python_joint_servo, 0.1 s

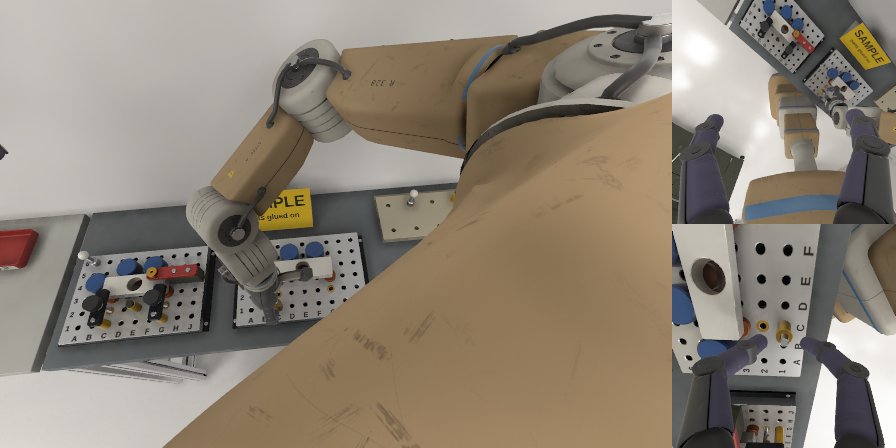R joints 69 7 -113 92 -65 -22 38, 277 -107 76, 0 0 -100, -73 68 0, 34, tips 0 -26 146, 0 25 147. L joints 147 -10 -135 74 -51 68 -95, 402 77 527, 0 0 -100, 0 -100 0, 126, tips 0 75 146, 0 -74 147. Torso joints 670. Base. Head -49 60. Camera 60 -51 722, 33 -37 -87, -75 -66 0
right.servo_j([1.199, 0.117, -1.973, 1.607, -1.137, -0.391, 0.655])
right.gripper.move(0.034)
right.move_thumb(0.000, -0.026, 0.146)
right.move_index(0.000, 0.025, 0.147)
left.servo_j([2.569, -0.167, -2.358, 1.292, -0.882, 1.190, -1.662])
left.gripper.move(0.126)
left.move_thumb(0.000, 0.075, 0.146)
left.move_index(0.000, -0.074, 0.147)
torso.move(0.670)
base.move(0.000, 0.000, 0.000)
head.move(-0.852, 1.049)

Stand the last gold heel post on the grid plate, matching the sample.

right.servo_j([1.243, 0.203, -1.951, 1.780, -1.199, -0.409, 0.739])
right.move_thumb(0.000, -0.027, 0.146)
